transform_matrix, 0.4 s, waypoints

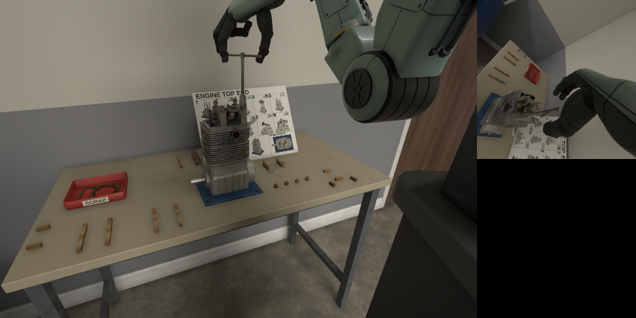R 463 263 1178, 39 15 -91, -16 98 10, 70, tips 19 12 149, 31 101 150, 8 101 150, -13 48 79. Base. Camera -214 221 1218, 89 7 -45, 8 -100 -1
matrix: -0.909 -0.156 0.385 0.463 -0.104 0.983 0.153 0.263 -0.403 0.099 -0.910 1.178; gripper: 0.070; thumb: 0.019 0.012 0.149; index: 0.031 0.101 0.150; middle: 0.008 0.101 0.150; ring: -0.013 0.048 0.079
base: 0.000 0.000 0.000

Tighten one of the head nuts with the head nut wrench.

matrix: -0.959 0.218 0.182 0.465 0.235 0.969 0.074 0.265 -0.160 0.114 -0.980 1.181; thumb: 0.020 0.011 0.148; ring: -0.013 0.048 0.080
